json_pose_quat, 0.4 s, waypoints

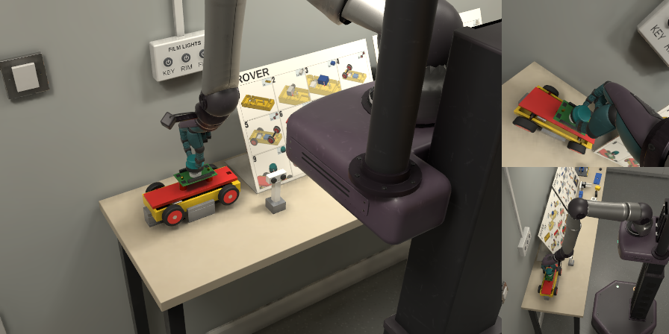R 541 147 139, 0 0 -100, 100 -1 0, 18, tips 14 24 124, 15 70 125, 6 45 63, -10 43 56, -22 41 51. Base. Camera -474 590 884, 71 -41 -57, -51 -86 -1
{"arm": {"position": [0.541, 0.147, 0.139], "rotation": [0.001, -0.710, -0.704, -0.002], "gripper": 0.018, "thumb": [0.014, 0.024, 0.124], "index": [0.015, 0.070, 0.125], "middle": [0.006, 0.045, 0.063], "ring": [-0.010, 0.043, 0.056], "little": [-0.022, 0.041, 0.051]}, "base": [0.000, 0.000, 0.000]}

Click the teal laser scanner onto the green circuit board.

{"arm": {"position": [0.540, 0.147, 0.143], "rotation": [-0.003, -0.707, -0.707, 0.000], "gripper": 0.002, "thumb": [0.016, 0.038, 0.121], "index": [0.017, 0.057, 0.122], "ring": [-0.010, 0.042, 0.056], "little": [-0.021, 0.041, 0.052]}}
